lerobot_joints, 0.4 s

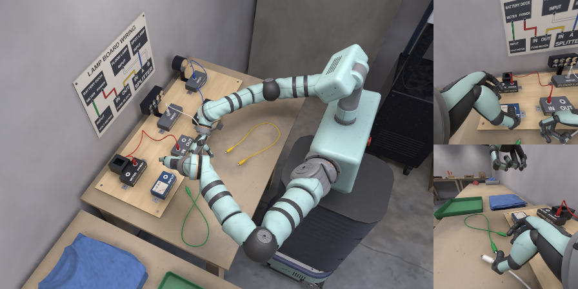R joints 81 4 -53 55 116 -64 27, 467 233 962, -57 40 -71, 57 82 0, 24, tips 13 14 90, 13 65 92, 5 36 62. L joints 58 102 -43 117 95 -51 94, 521 329 1083, 23 -52 -83, -91 -41 0, 24, tips 13 -14 91, 14 -65 91, 6 -36 62. Torso joints 231. Base. Camera 93 855 2120, 26 -51 -82, -89 -45 0
{"right_j1.pos": 81.0, "right_j2.pos": 4.4, "right_j3.pos": -53.4, "right_j4.pos": 55.2, "right_j5.pos": 116.3, "right_j6.pos": -63.6, "right_j7.pos": 26.5, "right_grip.pos": 29, "right_thumb_x.pos": 13.1, "right_thumb_y.pos": 14.1, "right_thumb_z.pos": 90.5, "right_index_x.pos": 13.4, "right_index_y.pos": 64.7, "right_index_z.pos": 91.6, "right_middle_x.pos": 4.8, "right_middle_y.pos": 36.3, "right_middle_z.pos": 62.1, "left_j1.pos": 58.1, "left_j2.pos": 102.1, "left_j3.pos": -43.5, "left_j4.pos": 117.2, "left_j5.pos": 94.6, "left_j6.pos": -51.2, "left_j7.pos": 93.8, "left_grip.pos": 29, "left_thumb_x.pos": 13.3, "left_thumb_y.pos": -14.2, "left_thumb_z.pos": 90.7, "left_index_x.pos": 13.6, "left_index_y.pos": -64.6, "left_index_z.pos": 91.4, "left_middle_x.pos": 5.6, "left_middle_y.pos": -36.1, "left_middle_z.pos": 62.2, "t1.pos": 231.4, "forward.pos": 0.0, "left.pos": 0.0, "turn_left.pos": 0.0}

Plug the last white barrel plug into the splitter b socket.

{"right_j1.pos": 76.6, "right_j2.pos": 1.5, "right_j3.pos": -54.6, "right_j4.pos": 53.2, "right_j5.pos": 112.9, "right_j6.pos": -60.2, "right_j7.pos": 22.3, "right_grip.pos": 30, "right_thumb_x.pos": 12.7, "right_thumb_y.pos": 14.0, "right_thumb_z.pos": 90.9, "right_index_x.pos": 12.9, "right_index_y.pos": 64.9, "right_index_z.pos": 91.5, "right_middle_x.pos": 4.8, "right_middle_y.pos": 36.9, "right_middle_z.pos": 61.4, "left_j1.pos": 58.1, "left_j2.pos": 102.0, "left_j3.pos": -43.5, "left_j4.pos": 117.2, "left_j5.pos": 94.6, "left_j6.pos": -51.3, "left_j7.pos": 93.8, "left_grip.pos": 30, "left_thumb_x.pos": 12.8, "left_thumb_y.pos": -14.4, "left_thumb_z.pos": 90.5, "left_index_x.pos": 12.9, "left_index_y.pos": -63.9, "left_index_z.pos": 91.4, "left_middle_x.pos": 5.7, "left_middle_y.pos": -36.4, "left_middle_z.pos": 61.6, "t1.pos": 231.4, "forward.pos": 0.0, "left.pos": 0.0, "turn_left.pos": 0.0}
